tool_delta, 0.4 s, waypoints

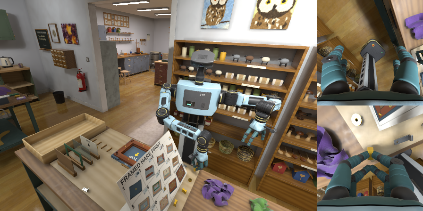R 275 728 676, 0 100 -1, -49 0 87, 1, tips 19 -7 130, 19 9 130, -19 5 130, -19 -5 130. L 597 549 732, 0 100 0, -90 0 -44, 112, tips 19 66 131, 19 -66 131, -19 -66 131, -19 66 131. Base. Camera 787, 2 42 91, 100 -4 0

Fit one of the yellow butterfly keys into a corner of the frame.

R468596478500500506499t500523487i500465475m500468476r500532476 L499500500500500500500 B500500500
